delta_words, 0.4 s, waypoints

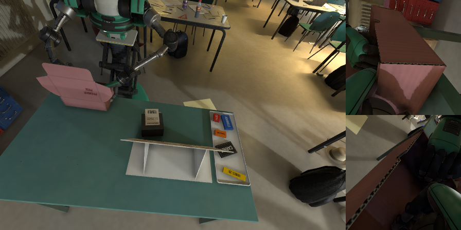R -447 760 679, 1 96 -27, 100 -1 0, 0, tips 9 41 122, 22 42 123, 3 51 126, -12 51 122, -27 53 109. L -300 749 667, -9 78 -62, 100 4 -8, 5, tips 16 -40 123, 21 -59 125, 4 -60 125, -12 -61 122, -28 -61 110. Base. Camera 1557, 10 78 62, 99 -13 0

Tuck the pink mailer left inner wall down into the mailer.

R left 5 down 15 away 1 tipaway 1 tipleft 1t500502500i502507503m500498500r500500500l500501500 L left 1 down 14 near 3 tipnear 2 ccw 1 tipright 5 close 5t500492497i500505499m500502499r500502499l499503499 B500500500
